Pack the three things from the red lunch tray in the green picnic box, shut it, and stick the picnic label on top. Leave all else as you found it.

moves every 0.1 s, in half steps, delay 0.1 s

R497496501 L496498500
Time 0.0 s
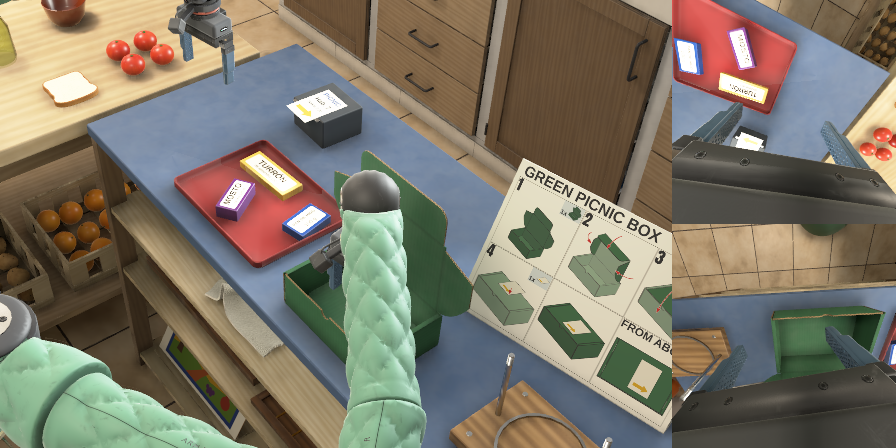C542 R521766497500600500426500568110e513730372 L446752641500600500426500568110e321714653

B495500500
B483500500
B471500500
B468500501
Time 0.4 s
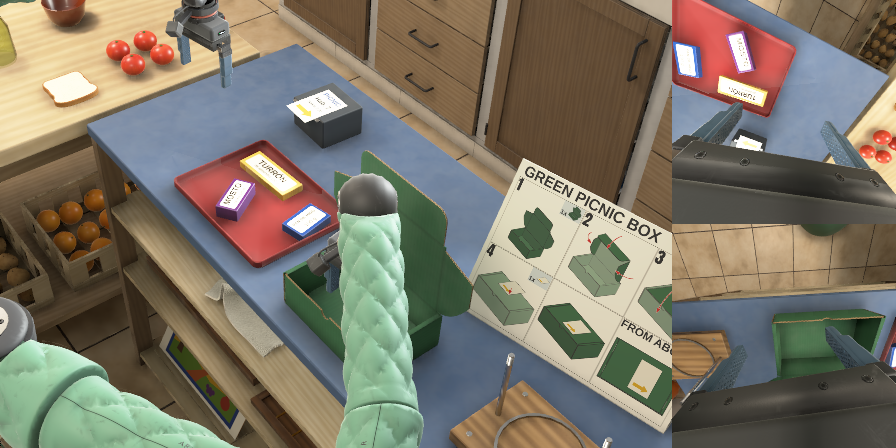C542 R519767494499600499426500568110e511730369 L444754638499600500426500568110e318714651

R491492492 B476500501
hold
hold
L513514514
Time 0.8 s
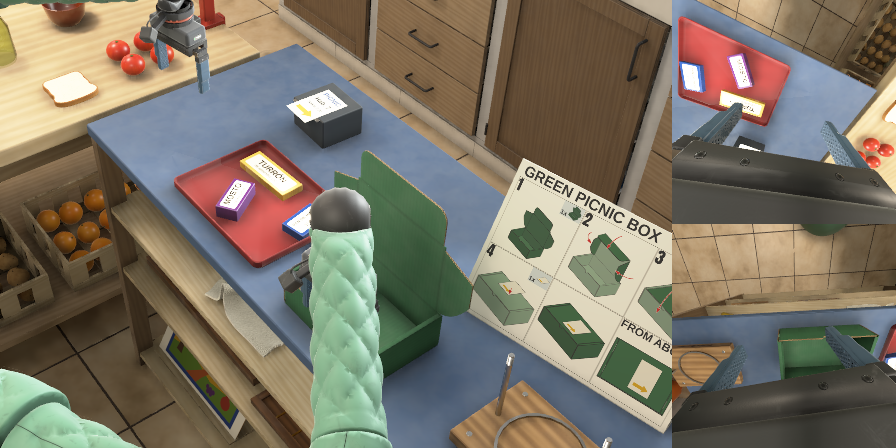C542 R511765486500600501426500568110e505730363 L436751631500600501426500568110e312714644

hold
hold
hold
hold
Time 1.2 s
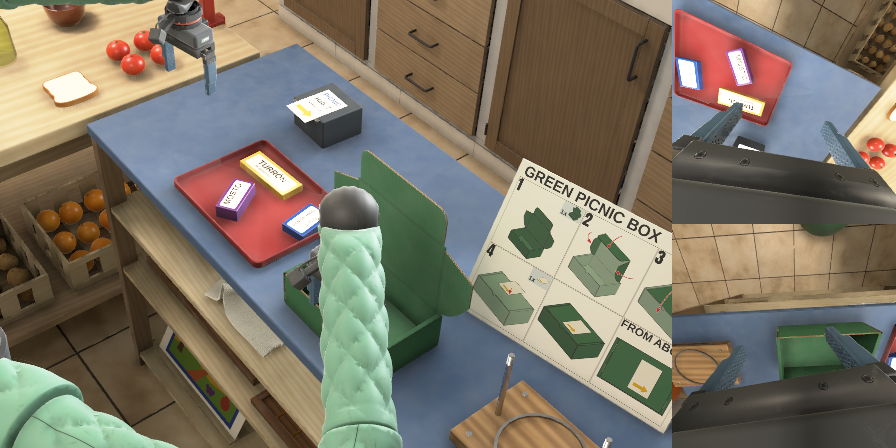C542 R513767488500600500426500568110e505730363 L437753632500600500426500567110e312714644

hold
hold
hold
R522490490501524503500 L514516499500524500500
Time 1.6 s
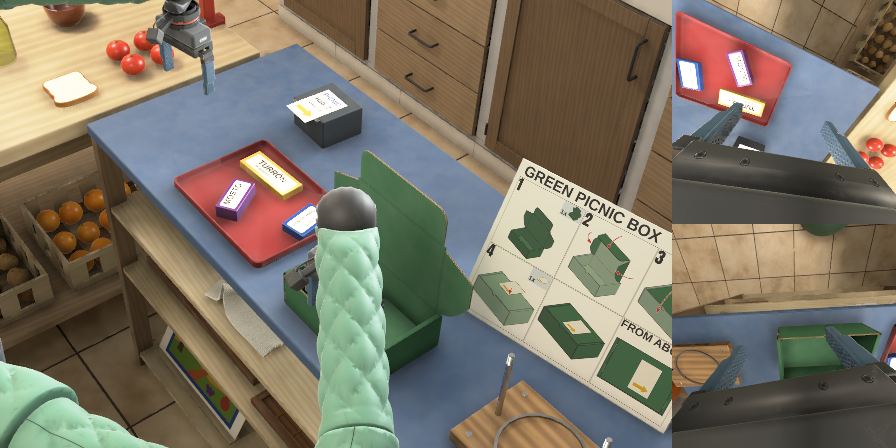C542 R513767488500600500426500568110e505730363 L437753632500600500426500568110e312714644

R547480479500548504500 L529530498500546500500
R562480474500558504500 L539540497500556500500
R561482478500560504500 L540540498501558498500e550524494
R560482480501560505500 L539542500501558498500e548522493
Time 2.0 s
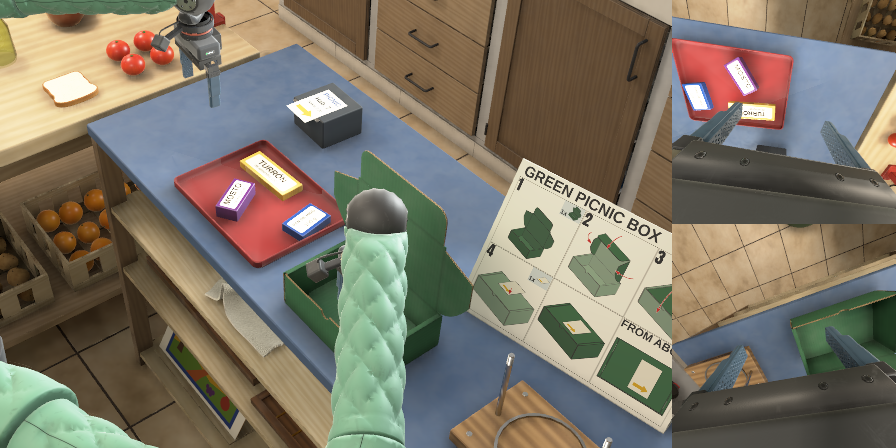C542 R523764484496600500452498588110e504729361 L444760632499600500452500588110e318718644

R559480479501558505500 L537540503500556500500e553524492
R560478477500558504500 L539540500500556500500e552526491
R560480477500558504482 L539540500501558498492e554528490
R559482479500558504500e505498507 L539542500501556498500e553528489
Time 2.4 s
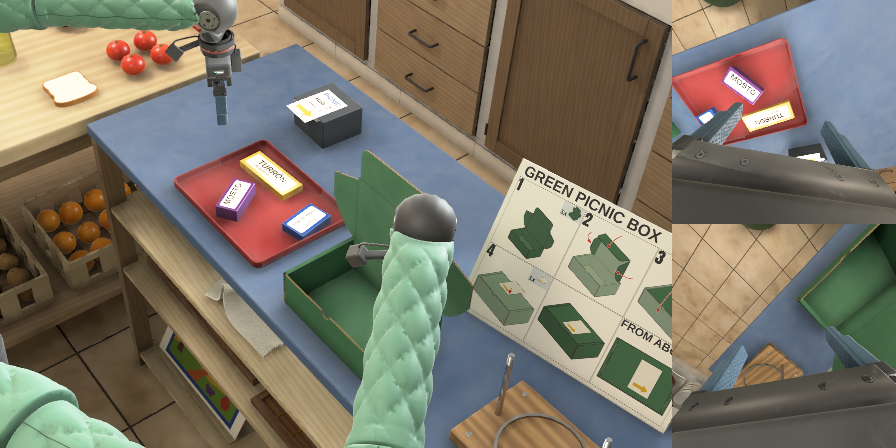C542 R536761479493600503495496600110e503729359 L453769632499600500492500600110e326721643

R559480479500558504465 L539540500500556500484e556526487
R560482480500558504500 L539544500500558500500e557528485
R560480480501556505482 L539538500501556498491e553522485
R560480480501558505500 L538540499501556498500
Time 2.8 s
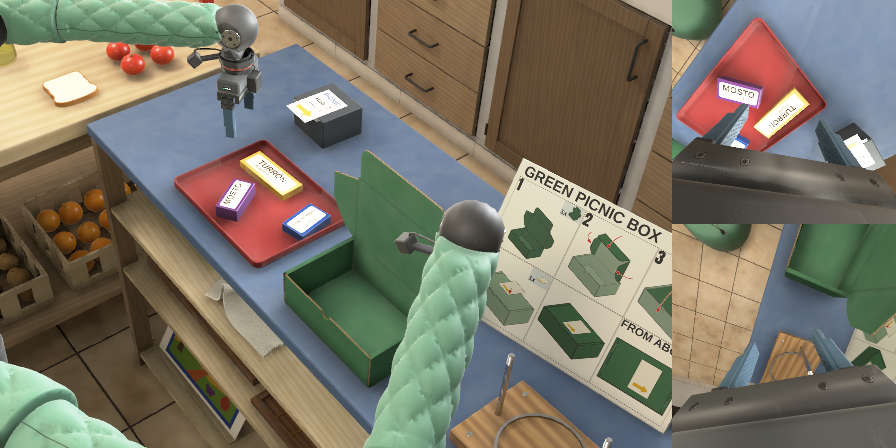C542 R550758474490599507537497593065e502728358 L463779632499600500534500594086e335726640

R559478479500558504483 L537538501499556497492
R559480479500558504500 L539540500498556499500
R556482479500554504500 L537538501500552500500
R535488488499534502500 L522522499501534498500
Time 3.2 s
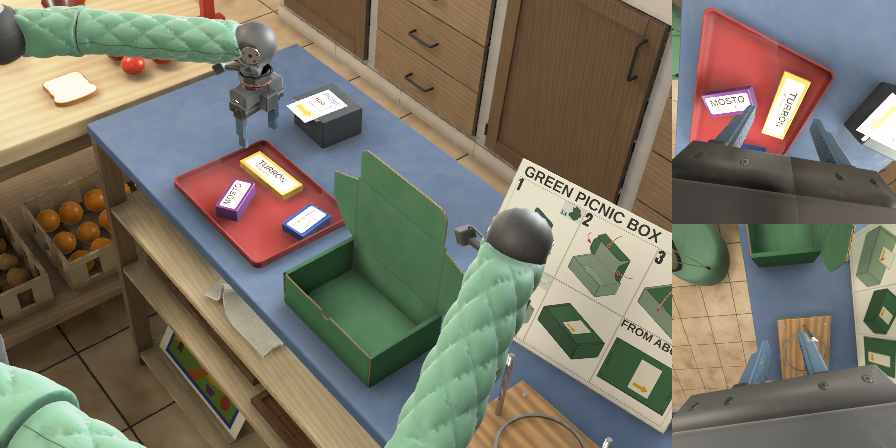C542 R563754470490599512573499569040e503728359 L472788632500600499569501572077e343731638

R512492495 L504508500
hold
R494494499
hold
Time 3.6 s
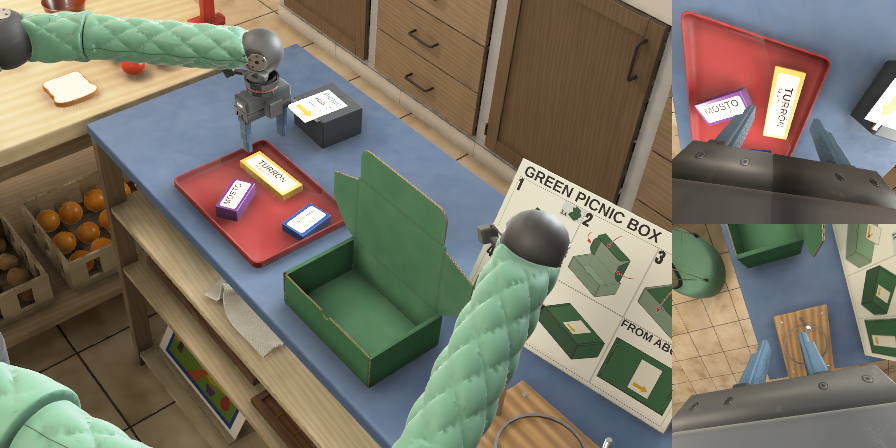C542 R567753469491599512579500561040e503728359 L473790632500600500576500565077e345733637

hold
R497496501 L499496497
R496494500 L497494498
R494494499
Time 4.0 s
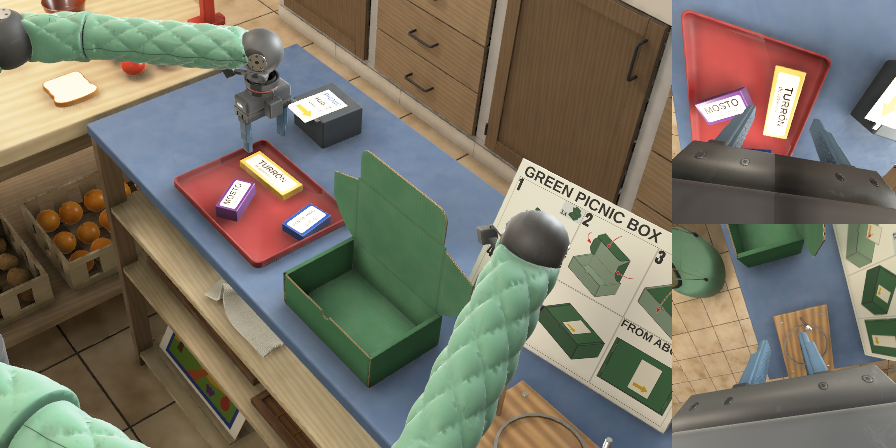C542 R567753469491599512579500561040e503728359 L474790632500600500576500565077e346733637

hold
hold
hold
L503530490e527512490
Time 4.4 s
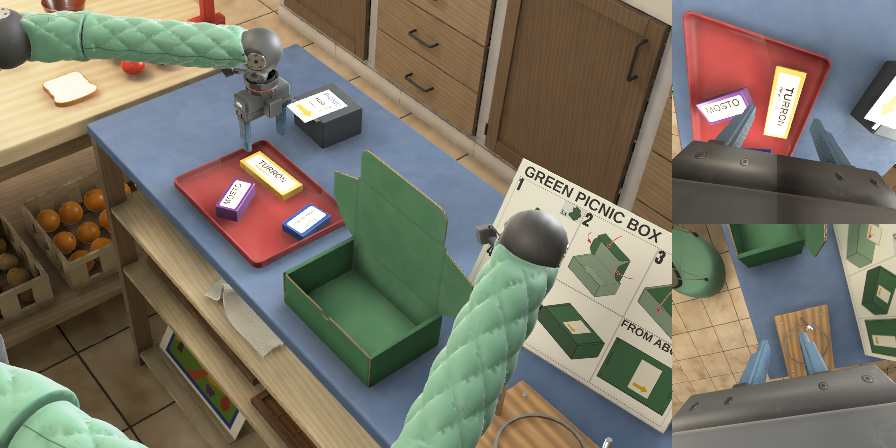C542 R566753469491599512579500561040e503728359 L473789632500600500576500565077e345733637

Re507498516 L510562483
L511574481
L506564490
L500560493
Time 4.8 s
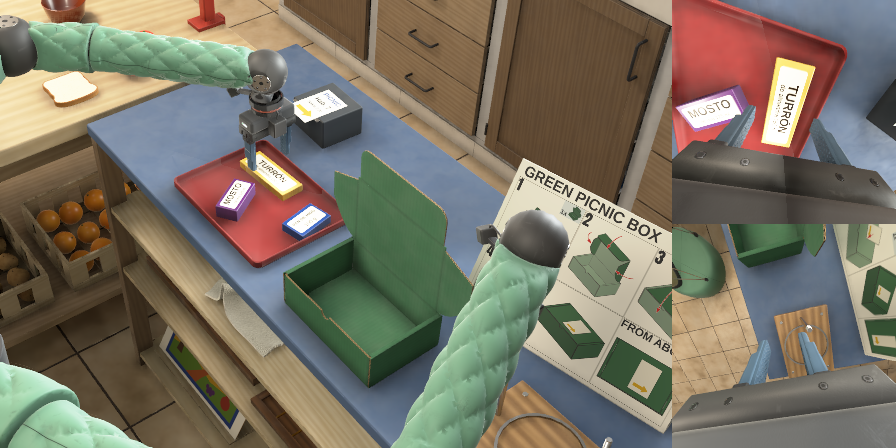C542 R567753469491599512579500561040e503728359 L476802629500600500576500565077e348736636

L498548496
L497528498
L497508501
hold
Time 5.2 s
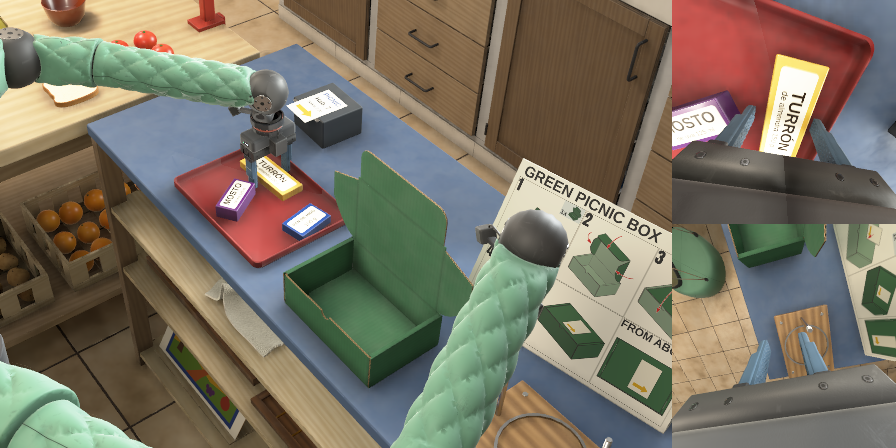C542 R566753469491599512579500561040e503728359 L476811628500600500576500565077e349743635

L498496499500500500460
L498498499500500500460
L497498501500500500460
L497498501500500500460
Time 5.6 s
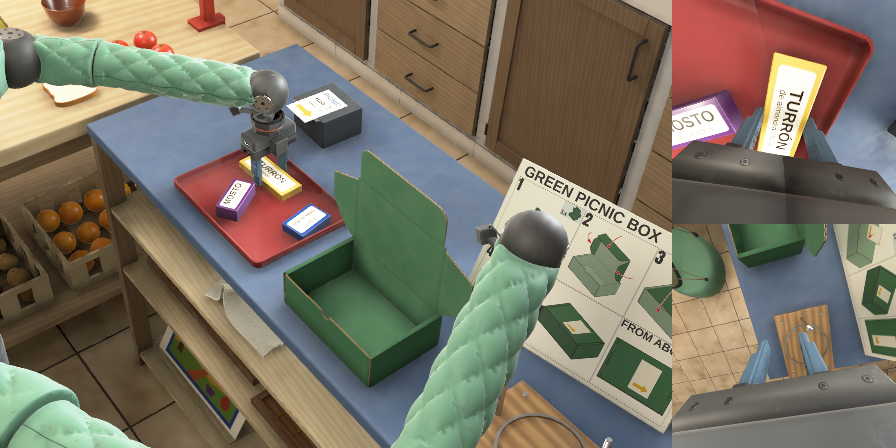C542 R567753469491599512579500561040e503728359 L476811628500600500576500565054e349743635

L497498501500500500490
L497498501500500500490
L497498501500500500490
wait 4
L496458500
L497418498
L499394495e518454497
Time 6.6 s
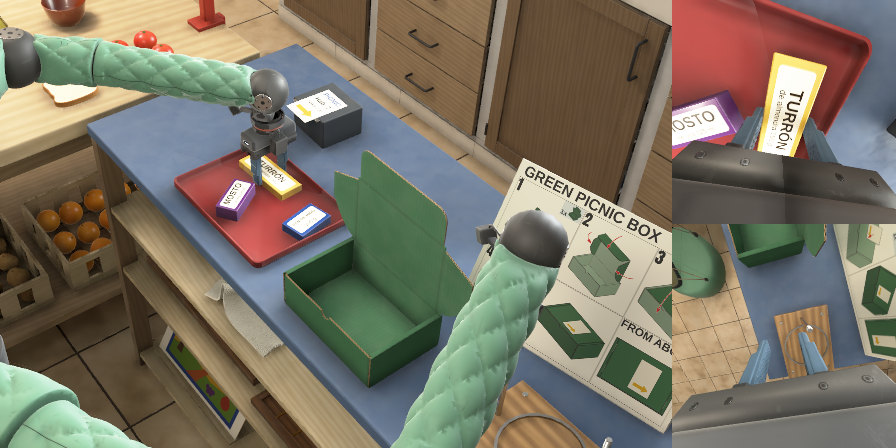C542 R567753469491599512579500561040e503728359 L476809628500600500576500565054e349742635

L500402484e517456494
L507422453e532468489
Re510504515 L513444418500502500500e541480485
L519472393e550494478
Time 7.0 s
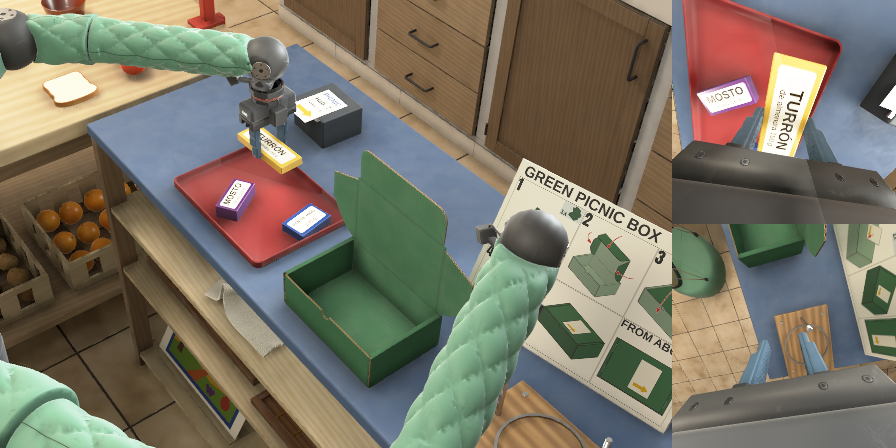C542 R566753468491599512579500561040e503728359 L477789624501600500576500565054e349731635

L521482385500502500500
L519496381500502500500
L520494379
L521494380500502500500e564504466
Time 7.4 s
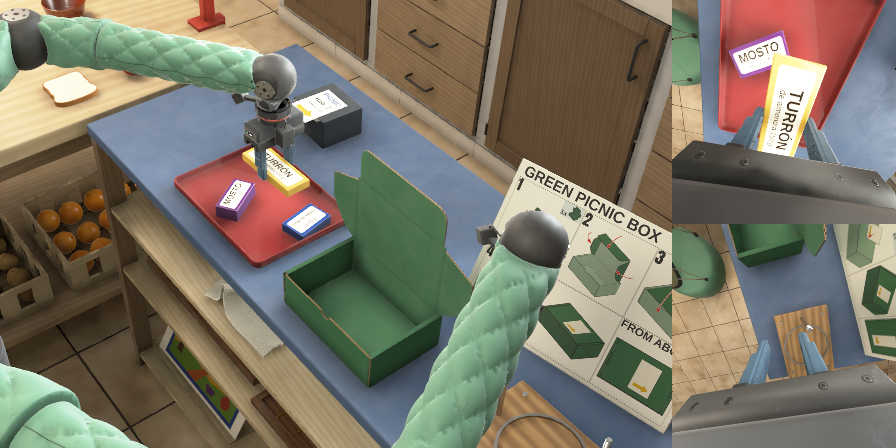C542 R567753469491599512579500561040e503728359 L481786600500600500577500564054e358730632

Re508500514 L522496379e570504460
L527494382498502499500e572506456
L535494384498502499500e579510449
Re507500516 L546498390e586508439
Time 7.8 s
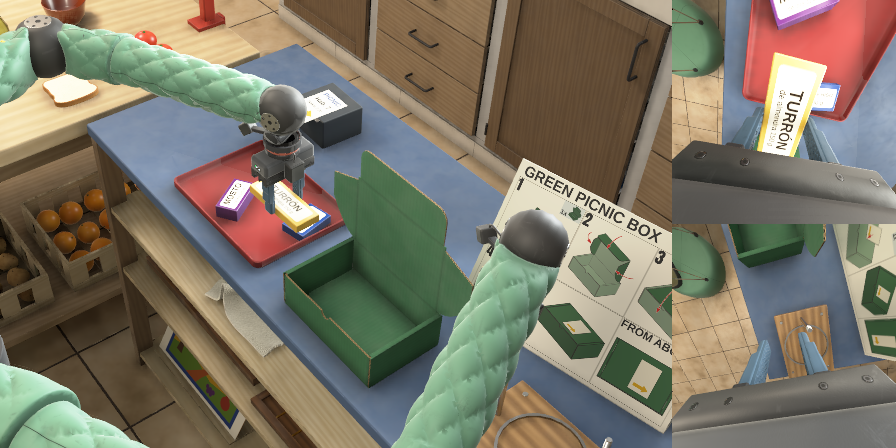C542 R567753469491599512579500561040e503727359 L487785575500600500578500563054e370730625

L556498396500502500500e591510431
Re508508514 L564496406e594506423
L571496407e596506415
L570498411501502498500e587506414
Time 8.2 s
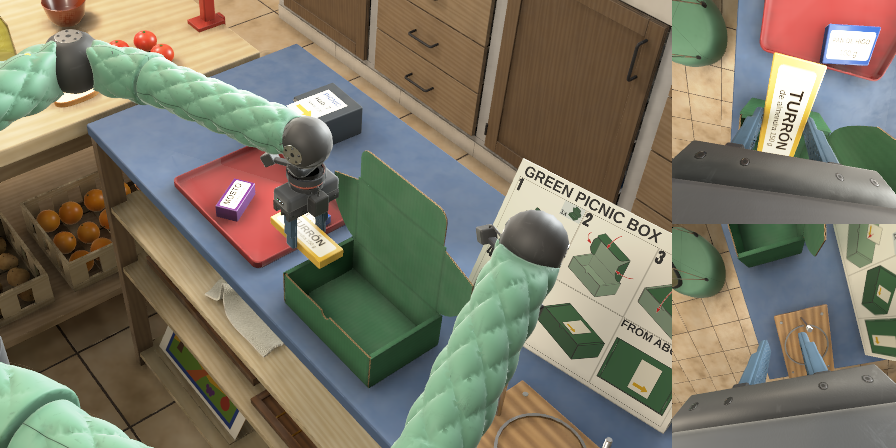C542 R567753469491599512579500561040e503727359 L499786552499600500578500562054e387730612

L573496411e588508405
L575496412e587506398
L568498419e576506401
L542498448
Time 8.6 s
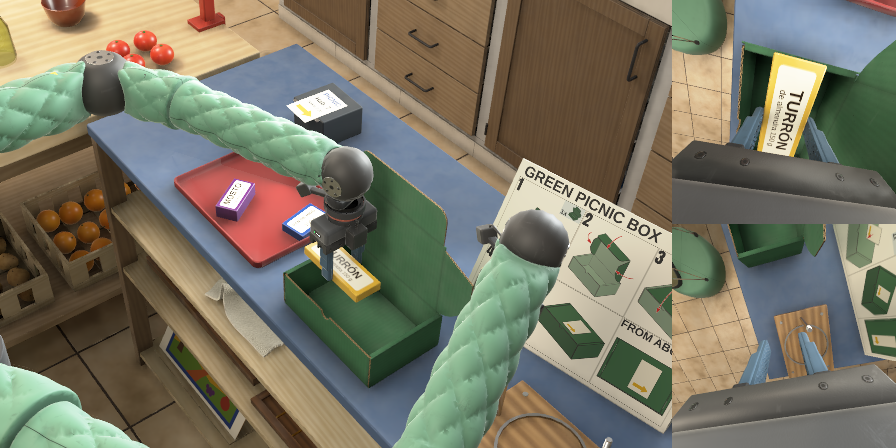C542 R567753469491599512579500561040e503727359 L515786533499600500579500561054e403730594

L512494484
hold
L494496503498500499500
hold
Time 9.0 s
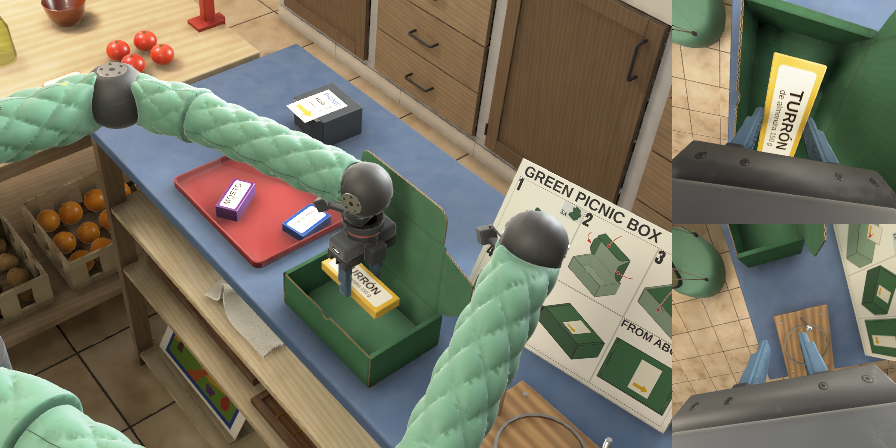C542 R567753469491599512579500561040e503728359 L521786526500600501579500561054e408730588

L498496499
L498512499
L496540500
L495564501
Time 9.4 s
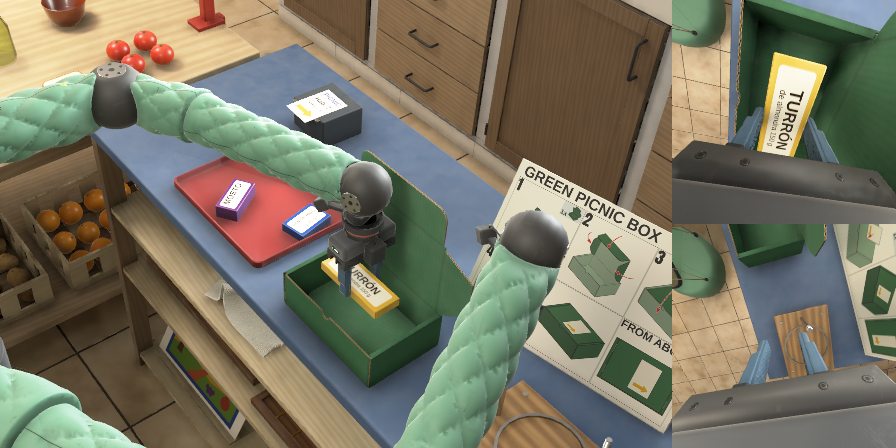C542 R567753468491599512579500561040e503728359 L521787526500600500579500561054e409731587

L495572501e511548481
L495566501e511538481
L496554500
L496546500
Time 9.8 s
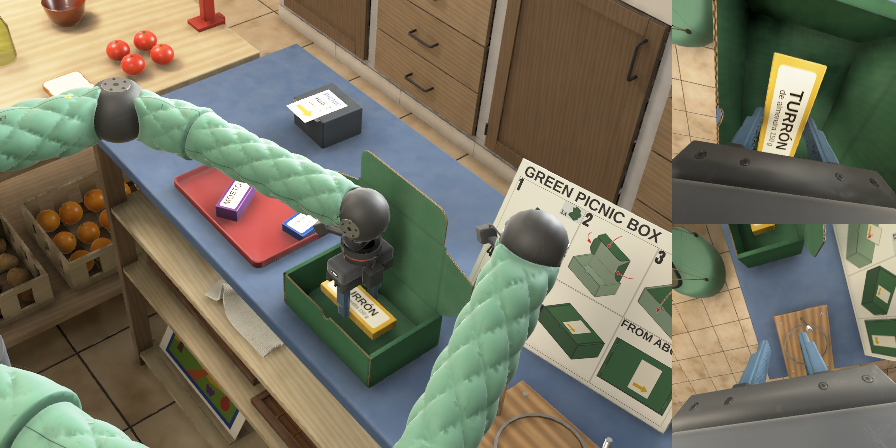C542 R567753469491599512579500561040e503727359 L521802527500600500579500561054e408738587

L498534499
L498526499500502500515
L497510501
hold
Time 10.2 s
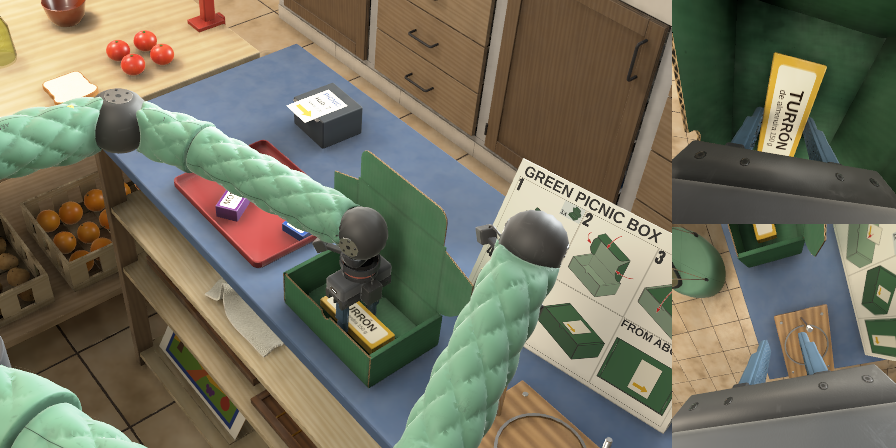C542 R567753469491599512579500561040e503728359 L521811526500600500579500561054e408744586

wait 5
L496496500
hold
L496496500
hold
